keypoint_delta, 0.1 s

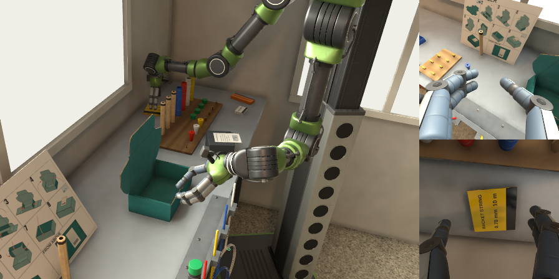R -194 860 1814, 2 100 3, -9 3 -100, 126, tips 0 -75 146, 12 74 146, -12 73 146. L -15 650 829, -80 59 -14, -17 1 99, 36, tips 0 27 145, 12 -26 146, -12 -26 147. Base. Camera 920, 4 51 86, 100 -9 0

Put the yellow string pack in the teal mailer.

R498524502497505491495495492t500500500i500500500m500500500 L500500500499500504500500495t500500500i500500500m500500500 B500500500
